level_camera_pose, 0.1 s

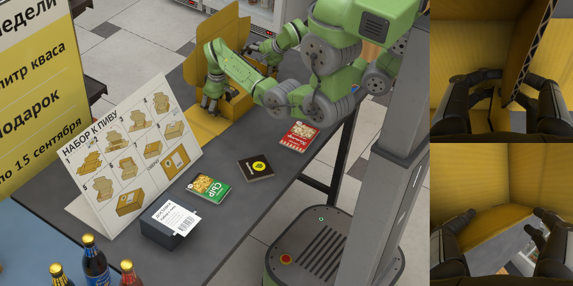R 152 1245 1679, -46 80 38, -58 -59 55, 98, tips 18 -52 146, 18 63 144, -18 51 147, -18 -52 146. L 9 1301 1490, -1 100 2, -64 1 -77, 0, tips 19 9 127, 18 -4 127, -18 -14 128, -18 1 128. Base. Camera 1298, 0 70 71, 100 0 0
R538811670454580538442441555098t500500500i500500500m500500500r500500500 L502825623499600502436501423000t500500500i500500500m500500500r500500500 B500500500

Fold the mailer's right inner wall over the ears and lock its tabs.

R538815671457583536439444556087i500486504r500501500 L503829621500600501435500424000t500495500i500509498m500505498r500494497
